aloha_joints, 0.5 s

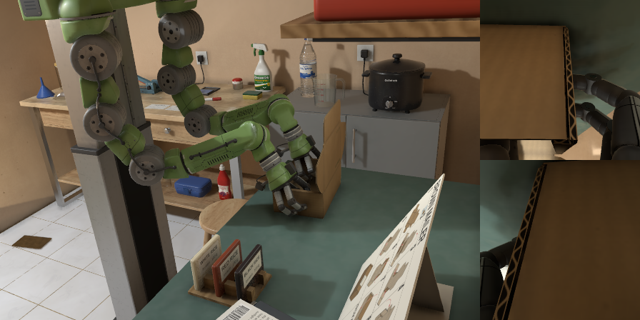R joints -32 -5 23 87 128 91 96, 552 -23 18, 60 -10 -79, 5 99 -9, 19, tips 18 -17 130, 18 19 129, -18 15 129, -18 -16 130. L joints -3 -17 32 93 147 98 63, 529 187 18, 46 2 -89, -2 100 1, 4, tips 19 10 129, 18 -10 130, -18 -10 130, -18 11 130. Torso joints 725. Base. Camera 911 -1050 672, -43 81 -41, 90 43 -9
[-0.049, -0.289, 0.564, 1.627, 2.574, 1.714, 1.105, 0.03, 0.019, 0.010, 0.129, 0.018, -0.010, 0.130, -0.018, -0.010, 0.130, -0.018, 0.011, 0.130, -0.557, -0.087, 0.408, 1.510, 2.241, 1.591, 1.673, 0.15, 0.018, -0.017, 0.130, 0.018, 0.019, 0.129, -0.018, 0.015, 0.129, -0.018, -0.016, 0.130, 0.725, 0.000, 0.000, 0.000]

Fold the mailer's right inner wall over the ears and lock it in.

[-0.049, -0.281, 0.562, 1.617, 2.573, 1.713, 1.104, 0.00, 0.019, -0.001, 0.122, 0.018, 0.009, 0.117, -0.018, 0.010, 0.116, -0.018, -0.009, 0.117, -0.517, -0.088, 0.361, 1.496, 2.361, 1.459, 1.692, 0.15, 0.019, -0.018, 0.131, 0.018, 0.017, 0.130, -0.018, 0.017, 0.130, -0.018, -0.017, 0.131, 0.724, 0.000, 0.000, 0.000]
